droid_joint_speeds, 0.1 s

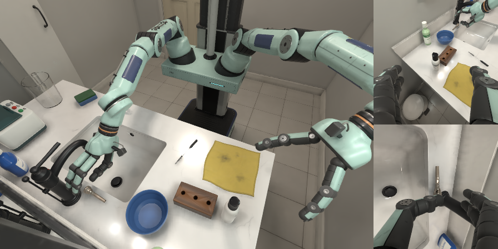R joints -21 78 -19 28 -38 53 18, 959 -46 49, 65 -11 -75, 75 -3 66, 46, tips 0 6 166, 15 74 178, -15 74 178. L joints 26 51 -8 23 1 105 -22, 784 496 222, 49 -52 -69, -73 -69 0, 152, tips 0 93 176, 15 -91 178, -15 -91 178. Torso joints 448. Camera 1063 386 649, -58 -31 -75, -44 90 -3

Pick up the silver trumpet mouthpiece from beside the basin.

[-0.01, 0.00, -0.01, 0.08, 0.00, -0.08, 0.07, 0.70, 0.000, 0.000, 0.000, 0.000, 0.000, 0.000, 0.000, 0.000, 0.000, 0.00, 0.00, 0.00, -0.01, 0.00, 0.00, 0.00, 0.00, 0.000, -0.016, 0.000, 0.000, 0.018, 0.003, 0.000, 0.019, 0.004, 0.000]
